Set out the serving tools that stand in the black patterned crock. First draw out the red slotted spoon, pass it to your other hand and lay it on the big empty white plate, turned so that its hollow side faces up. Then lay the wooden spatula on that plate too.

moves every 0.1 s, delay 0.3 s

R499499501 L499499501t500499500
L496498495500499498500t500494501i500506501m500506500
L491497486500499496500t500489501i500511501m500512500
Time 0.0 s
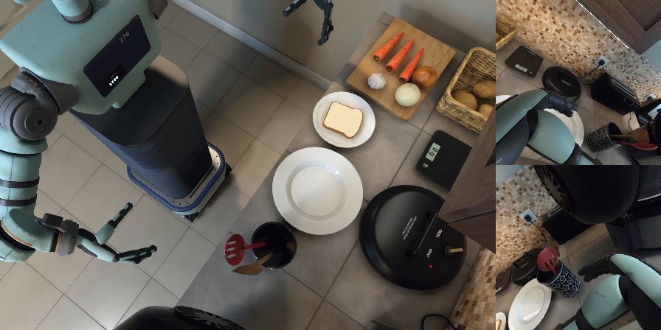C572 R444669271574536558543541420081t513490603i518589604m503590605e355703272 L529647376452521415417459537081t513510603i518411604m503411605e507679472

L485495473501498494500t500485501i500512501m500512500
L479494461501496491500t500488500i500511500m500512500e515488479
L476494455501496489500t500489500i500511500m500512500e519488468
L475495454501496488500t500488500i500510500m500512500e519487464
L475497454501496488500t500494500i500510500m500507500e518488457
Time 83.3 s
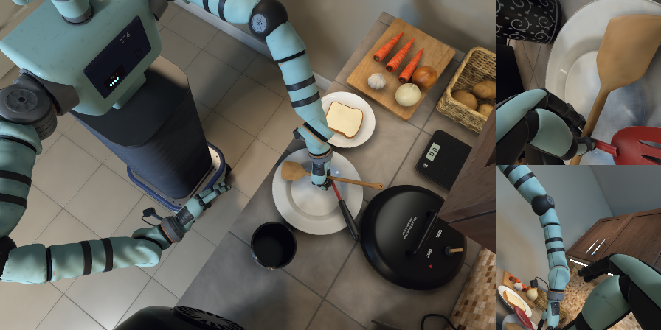C572 R478701296567557548547418532081t513490603i518588605m503589606e380655258 L557737317554583510523474594007t513472605i518453606m503452606e509654388

hold
hold
hold
L499498502
hold
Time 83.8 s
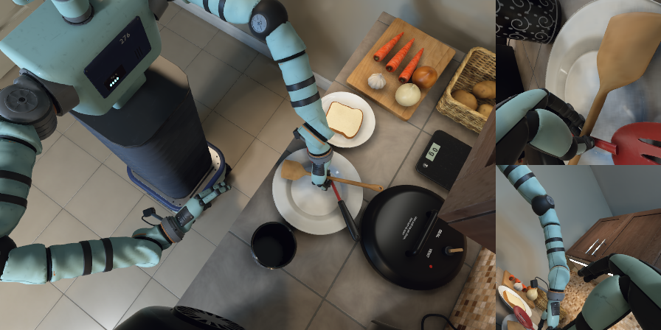C572 R478701296567557548547418532081t513490603i518588605m503589606e380655258 L557737317554583510523474594006t512470604i518453606m504452605e509654388

L499497502
hold
L499498502
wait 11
Lt502486496
hold
hold
hold
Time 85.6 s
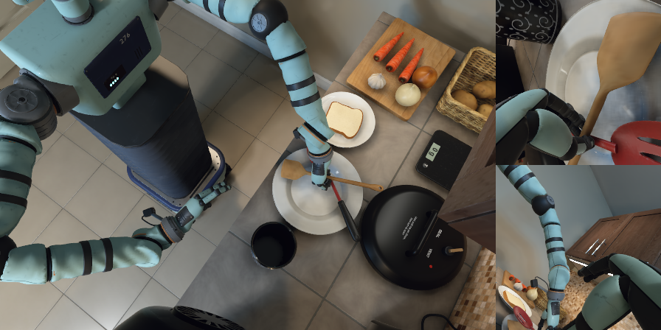C572 R478701296567557548547418532081t513490603i518588605m503589606e380655258 L556737317554583510523474594006t512470604i518453606m504452605e509654388

hold
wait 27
L499495502
L499492502
L498486502t503485494m500505498
L498481501
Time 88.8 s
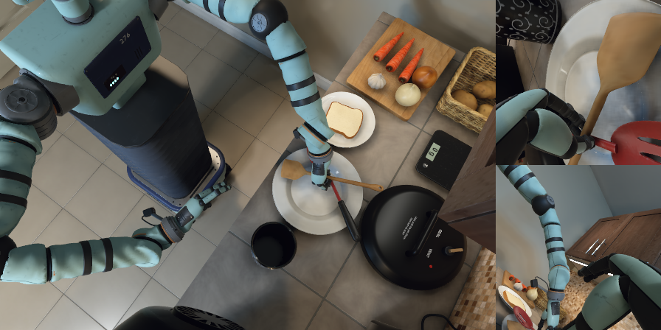C572 R478701296567557548547418532081t513490603i518588605m503589606e380655258 L556737317554583510523474594006t513470605i518453606m504452605e509654388

L497481500500503501500
L494483499500507501500
L491490498499511501500
L490496496499514502500t501486495
L488500494499516503500
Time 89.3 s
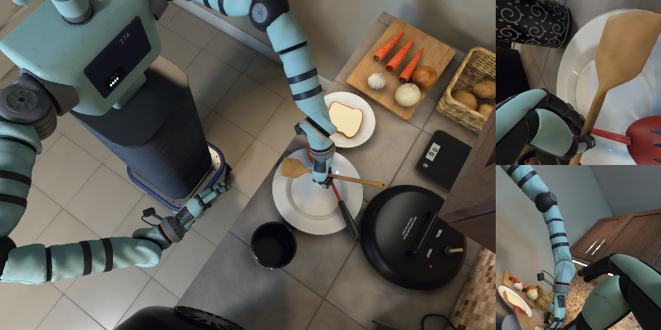C572 R478701295567557548547418532081t513490603i518588605m503589606e380655258 L556729317554584508527474593005t514470604i518453606m504452605e509649389

L487501494498517503500
L486502494498518502500
L487502493498518502500
L487502493498518503500
L487503494498517502500
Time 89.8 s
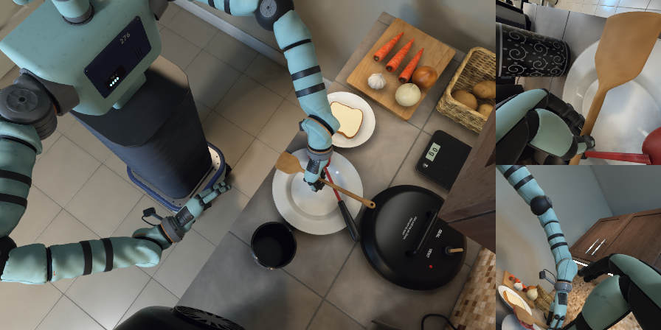C572 R479701296567557548547418532081t513490603i518588605m503589606e380655258 L549728312550586491553477582005t513470604i518453606m504452605e513653394

L489502495499515502500
L492501496499512502500
L494500498499508501500
L496499500500504500500
L497499501500502500500
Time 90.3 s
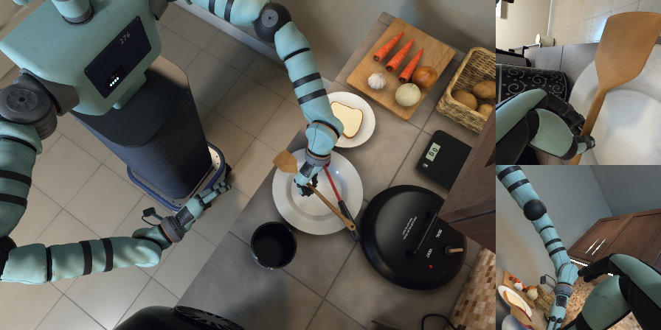C572 R478701296567557548547418532081t513490603i518588605m503589606e380655258 L543730308541588475577482562005t513470604i518453606m504452605e512662393

hold
hold
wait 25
L499502502
L499506502499502499500
L499510502
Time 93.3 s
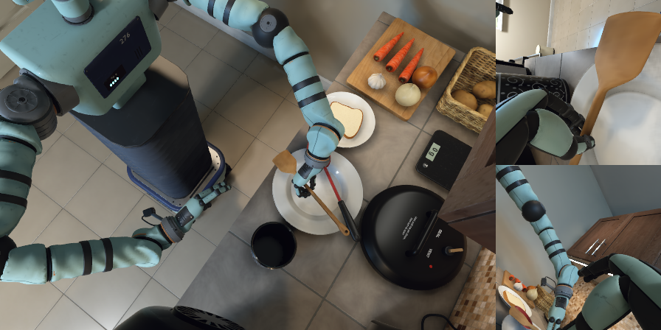C572 R478701296567557548547418532081t513490603i518588605m503589606e380655258 L542731307539588472580483557005t513470604i518453606m504452605e511665391

L500513502499502500500
L500512502
L499510502
L499505501
L498502502t500490497i500508498m500504499
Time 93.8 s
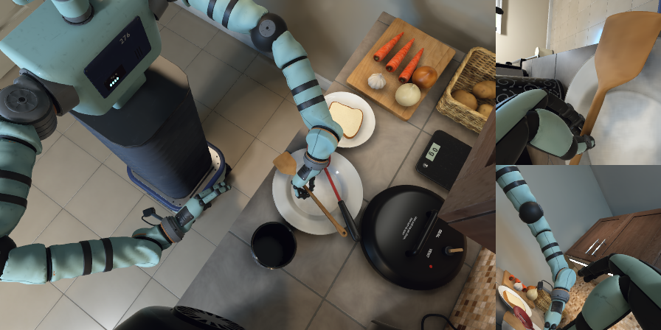C572 R478701296567557548547418532081t513490603i518588605m503589606e380655258 L542736307538587470582483555005t513470604i518453606m504452605e510669390

L498500502t500497499i500503499m500501499
L499499502t500501500i499500500m500499500
Lt500501500i499498500
Lt500501500i500498500m500498500
Lt500502500i500498500m500497500
